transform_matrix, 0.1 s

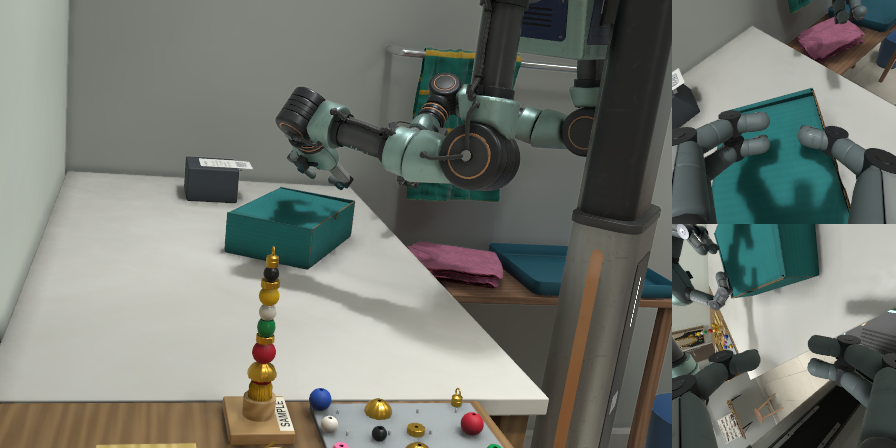R 322 -59 935, -3 77 -63, 2 -63 -77, 40, tips 0 -29 130, 12 28 131, -12 28 131. L 409 96 931, 22 -78 -59, -95 -4 -29, 23, tips 0 21 129, 12 -20 130, -12 -20 130. Base. Camera -368 1445 1270, 46 -84 -27, -86 -50 11
right matrix: 1.000 0.017 -0.026 0.322 0.031 -0.632 0.774 -0.059 -0.004 -0.775 -0.632 0.935; gripper: 0.040; thumb: 0.000 -0.029 0.130; index: 0.012 0.028 0.131; middle: -0.012 0.028 0.131
left matrix: -0.204 -0.955 0.216 0.409 -0.630 -0.041 -0.776 0.096 0.749 -0.294 -0.593 0.931; gripper: 0.023; thumb: 0.000 0.021 0.129; index: 0.012 -0.020 0.130; middle: -0.012 -0.020 0.130
base: 0.000 0.000 0.000

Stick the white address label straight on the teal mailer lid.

right matrix: 1.000 0.017 -0.025 0.322 0.030 -0.632 0.775 -0.059 -0.003 -0.775 -0.632 0.936
left matrix: -0.204 -0.955 0.216 0.408 -0.630 -0.041 -0.776 0.096 0.749 -0.295 -0.593 0.931; index: 0.012 -0.020 0.131
base: -0.002 -0.022 -0.115
